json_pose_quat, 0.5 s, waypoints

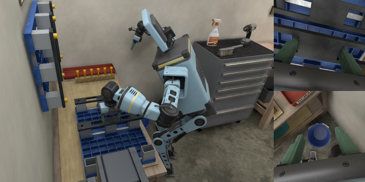R 455 -350 228, 37 4 -93, 9 -100 0, 61. L 379 556 159, 0 0 -100, -87 -50 0, 75. Base. Camera 104 1420 974, 13 -82 -56, -98 -19 5
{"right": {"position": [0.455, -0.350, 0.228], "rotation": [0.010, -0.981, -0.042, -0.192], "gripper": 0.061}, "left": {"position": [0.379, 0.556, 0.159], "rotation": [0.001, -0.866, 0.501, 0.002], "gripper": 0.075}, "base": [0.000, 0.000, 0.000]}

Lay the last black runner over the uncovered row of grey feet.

{"right": {"position": [0.455, -0.351, 0.228]}, "left": {"position": [0.302, 0.683, 0.137], "rotation": [0.000, -0.864, 0.503, 0.001], "gripper": 0.066}}
